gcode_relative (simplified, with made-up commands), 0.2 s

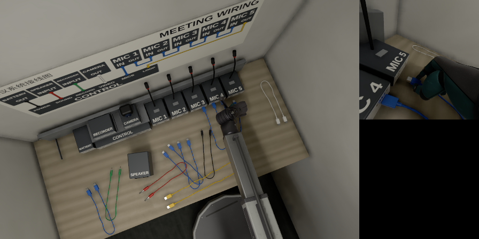R 799 -268 32, 28 -6 -96, -15 -99 2, 0, tips 16 37 121, 17 63 122, 7 32 72, -8 28 68, -17 30 61. Base. Camera 626 146 1404, 17 -7 -98, -42 -91 0

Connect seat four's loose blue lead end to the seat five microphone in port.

G91 G1 X4.6 Y0.7 Z-0.1
